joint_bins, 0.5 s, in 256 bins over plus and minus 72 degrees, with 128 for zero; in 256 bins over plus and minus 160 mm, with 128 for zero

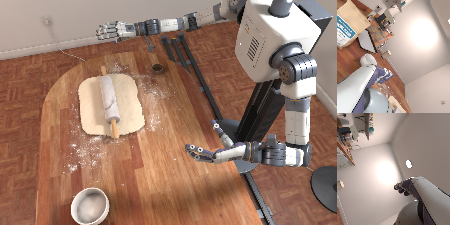R joints 32 42 -26 105 -7 -33 20, 705 -295 218, 85 -28 -44, 52 47 71, 96, tips 15 -12 123, 21 106 124, 4 106 125, -13 107 122, -28 104 102. L joints -4 34 41 126 84 -58 70, 476 360 289, 49 -87 3, -86 -48 13, 96, tips 15 12 123, 21 -106 124, 4 -106 125, -13 -107 122, -28 -104 102. Torso joints 746. Camera 674 707 949, -15 -56 -81, -96 27 -1

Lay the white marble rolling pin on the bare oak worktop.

139 130 113 123 157 101 163 255 128 128 128 128 128 128 128 128 128 128 128 128 128 128 128 128 128 128 128 128 128 128 255 128 128 128 128 128 128 128 128 128 128 128 128 128 128 128 128
